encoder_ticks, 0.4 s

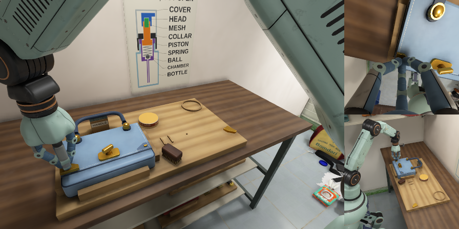R joints -43 31 89 -9 52 151, 384 367 116, 0 0 -100, -24 -97 0, 0, tips 0 -7 148, 8 5 148, -6 5 148. Torso joints 201. Base. Camera 12 278 462, 73 -40 -56, -45 -89 4
1564,2403,3066,1948,2642,3768,0,0,-7,148,8,5,148,-6,5,148,201,0,0,2048

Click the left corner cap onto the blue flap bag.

1566,2416,3066,1946,2629,3769,0,0,-1,144,2,1,144,0,0,144,201,0,0,2048
